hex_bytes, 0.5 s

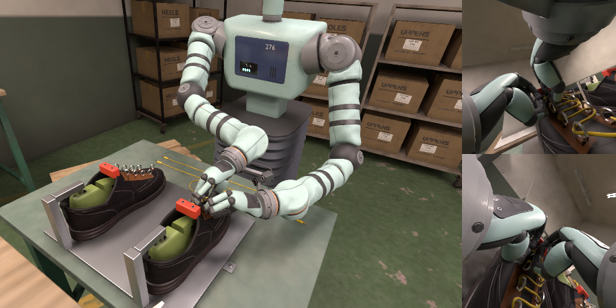R -42 374 411, -42 80 -42, -48 -59 -65, 0, tips 14 32 90, 16 44 91, 6 37 53. L -30 375 398, -89 45 -13, 33 80 51, 0, tips 15 -32 90, 16 -44 92, 6 -36 60. Base. Camera 491, 3 50 86, 100 -6 0

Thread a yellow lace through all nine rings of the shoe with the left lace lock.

800800800800800800FFF8008008008008008008008008007F97FE814800800800F2A7FE8578037F178A7FE800800800800800800
